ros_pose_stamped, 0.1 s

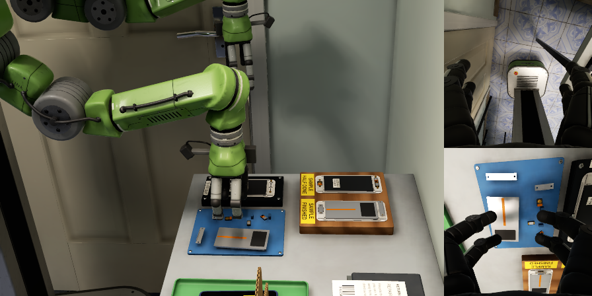R 460 -296 67, -1 -2 -100, 24 97 -2, 52, tips 18 -35 139, 18 32 138, -18 32 138, -18 -32 138. L 529 115 168, 0 0 -100, 0 -100 0, 126, tips 18 74 147, 18 -74 147, -18 -74 147, -18 74 147. Camera 406 -1282 780, 4 86 -51, 99 -9 -8
right_pose: {position: {x: 0.4604, y: -0.2957, z: 0.0672}, orientation: {x: -0.121, y: -0.993, z: 0.010, w: 0.002}}
right_gripper: {position: 0.0516}
right_thumb: {thumb_x: 0.0184, thumb_y: -0.0352, thumb_z: 0.1394}
right_index: {index_x: 0.0184, index_y: 0.0325, index_z: 0.1376}
right_middle: {middle_x: -0.0184, middle_y: 0.0325, middle_z: 0.1376}
right_ring: {ring_x: -0.0184, ring_y: -0.0325, ring_z: 0.1376}
left_pose: {position: {x: 0.5286, y: 0.1149, z: 0.1677}, orientation: {x: -1.000, y: 0.000, z: 0.001, w: 0.000}}
left_gripper: {position: 0.1261}
left_thumb: {thumb_x: 0.0184, thumb_y: 0.0740, thumb_z: 0.1466}
left_index: {index_x: 0.0184, index_y: -0.0741, index_z: 0.1465}
left_middle: {middle_x: -0.0184, middle_y: -0.0741, middle_z: 0.1465}
left_ring: {ring_x: -0.0184, ring_y: 0.0741, ring_z: 0.1465}

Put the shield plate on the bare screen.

right_pose: {position: {x: 0.4691, y: -0.3213, z: 0.0473}, orientation: {x: -0.134, y: -0.991, z: 0.018, w: 0.000}}
right_gripper: {position: 0.0467}
right_thumb: {thumb_x: 0.0184, thumb_y: -0.0372, thumb_z: 0.1374}
right_index: {index_x: 0.0184, index_y: 0.0365, index_z: 0.1366}
right_middle: {middle_x: -0.0184, middle_y: 0.0365, middle_z: 0.1366}
right_ring: {ring_x: -0.0184, ring_y: -0.0365, ring_z: 0.1366}
left_pose: {position: {x: 0.5284, y: 0.1150, z: 0.1677}, orientation: {x: -1.000, y: 0.000, z: 0.000, w: 0.000}}
